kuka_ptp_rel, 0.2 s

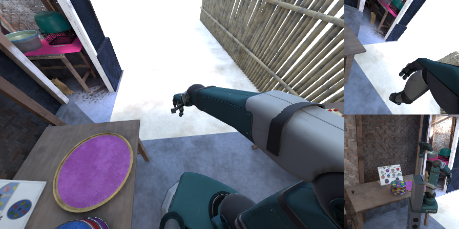R joints -44 0 122 21 0, 387 337 222, 0 0 -100, 72 70 0, 53, tips 15 13 124, 21 81 125, 4 81 125. Torso joints 565. Base. Head 24 53. Camera 8 203 709, 55 25 -80, 41 -91 0

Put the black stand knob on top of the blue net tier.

PTP_REL {A1 -0.08, A2 -0.01, A3 0.00, A4 0.00, A5 0.06}
GRIP(53.1)
SET_base({forward -0.4, left 0.0, turn_left -0.22})
